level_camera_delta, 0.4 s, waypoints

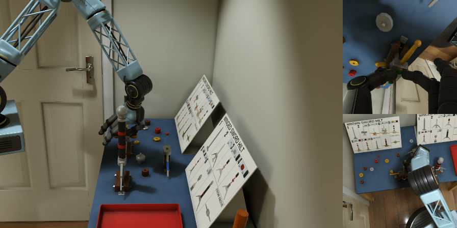R -177 683 1437, -25 90 35, -88 -6 -47, 9, tips 0 -18 157, 30 95 176, 0 14 159, -30 95 176. Camera 791, 2 37 93, 100 -4 0

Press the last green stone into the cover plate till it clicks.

R500493500500500500491t500506498i500500500m500487495r500501500
